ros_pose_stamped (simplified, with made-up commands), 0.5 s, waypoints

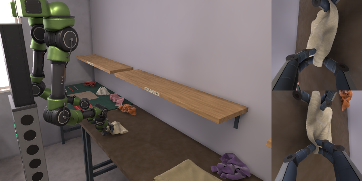R 398 -56 824, 66 26 -71, 73 0 68, 0, tips 0 -10 143, 12 3 145, -12 4 144. L 425 66 819, 79 -29 -54, -57 0 -82, 0, tips 0 7 143, 12 -9 146, -12 -9 145. Base. Camera -201 -1285 1607, 52 79 -33, 83 -55 0
right_pose: {position: {x: 0.3979, y: -0.0564, z: 0.8244}, orientation: {x: 0.619, y: 0.686, z: 0.342, w: 0.170}}
right_gripper: {position: 0.0000}
right_thumb: {thumb_x: 0.0000, thumb_y: -0.0100, thumb_z: 0.1428}
right_index: {index_x: 0.0115, index_y: 0.0031, index_z: 0.1451}
right_middle: {middle_x: -0.0115, middle_y: 0.0041, middle_z: 0.1442}
left_pose: {position: {x: 0.4254, y: 0.0656, z: 0.8194}, orientation: {x: -0.571, y: 0.667, z: -0.417, w: 0.235}}
left_gripper: {position: 0.0000}
left_thumb: {thumb_x: 0.0000, thumb_y: 0.0074, thumb_z: 0.1431}
left_index: {index_x: 0.0115, index_y: -0.0092, index_z: 0.1457}
left_middle: {middle_x: -0.0115, middle_y: -0.0092, middle_z: 0.1453}
base: {forward: 0.0000, left: 0.0000, turn_left: 0.000}

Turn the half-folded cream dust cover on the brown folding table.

right_pose: {position: {x: 0.3729, y: -0.0571, z: 0.8095}, orientation: {x: 0.597, y: 0.675, z: 0.379, w: 0.210}}
right_thumb: {thumb_x: 0.0000, thumb_y: -0.0033, thumb_z: 0.1399}
right_index: {index_x: 0.0115, index_y: -0.0049, index_z: 0.1421}
right_middle: {middle_x: -0.0115, middle_y: 0.0013, middle_z: 0.1428}
left_pose: {position: {x: 0.4032, y: 0.0656, z: 0.8125}, orientation: {x: -0.585, y: 0.673, z: -0.401, w: 0.211}}
left_thumb: {thumb_x: 0.0000, thumb_y: 0.0003, thumb_z: 0.1400}
left_index: {index_x: 0.0115, index_y: -0.0015, index_z: 0.1426}
left_middle: {middle_x: -0.0115, middle_y: -0.0038, middle_z: 0.1432}
base: {forward: -0.0001, left: 0.0000, turn_left: 0.000}
